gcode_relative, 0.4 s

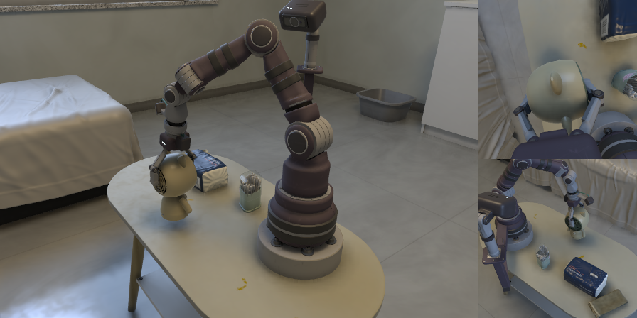R 277 -54 125, 15 -10 -98, -60 -80 0, 78. Camera 25 667 515, 14 -90 -42, -99 -15 1

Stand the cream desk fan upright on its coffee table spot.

G91 G1 X-13.0 Y7.1 Z-18.8 A-0.4 B0.0 C0.1 S72.3
